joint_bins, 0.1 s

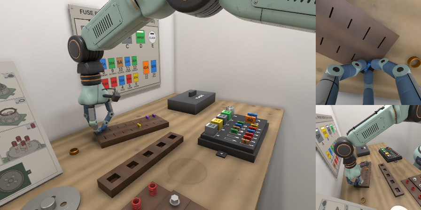R joints 5 58 46 1 68 -66, 661 -64 36, 0 0 -100, 50 87 0, 11, tips 0 -13 147, 12 7 147, -12 7 147. Torso joints 273. Base. Camera 241 308 282, 44 -84 -31, -89 -45 -4

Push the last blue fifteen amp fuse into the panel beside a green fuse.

128 128 128 128 128 128 6 128 127 128 129 129 128 128 128 128 128 128 128 128
